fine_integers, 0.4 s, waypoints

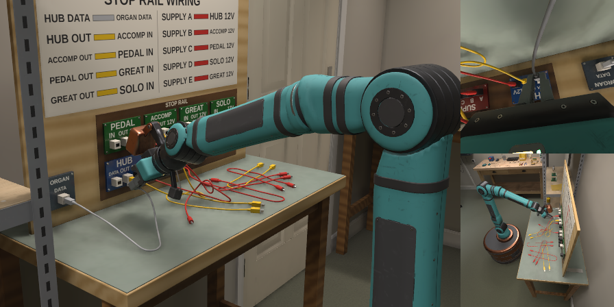R 760 -181 941, 79 -11 -61, 15 99 0, 12. Base. Camera -80 788 1374, 49 -83 -27, -86 -51 1
76034,-18089,94136,1653,22174,-760,1180,0,0,0

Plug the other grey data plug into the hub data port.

77122,-18247,93892,1378,22107,-629,0,15,-2,-2
